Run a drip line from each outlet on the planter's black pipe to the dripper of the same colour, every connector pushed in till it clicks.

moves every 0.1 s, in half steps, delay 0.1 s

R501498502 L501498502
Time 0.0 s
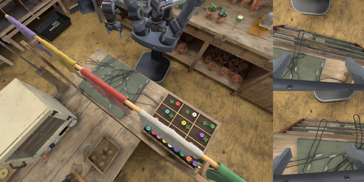C567 R444691450500600500589500454110e452621527 L519671421500600500589500454110e587619459

B501502499
B505509497
L503500501 B511518495
B517528492
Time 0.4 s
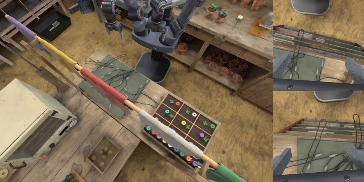C567 R444691449500600500589500454110e453621526 L519671420500600500589500454110e588619458

B522536490
B527542488
B531548486
B534554484
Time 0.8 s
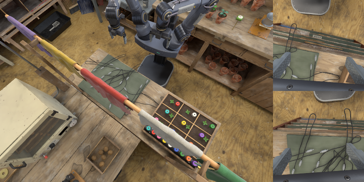C567 R453691433500600500587500451110e465621509 L527671401500600500587500451110e597619436

B535557483
B537560483
B537559483
B537558483
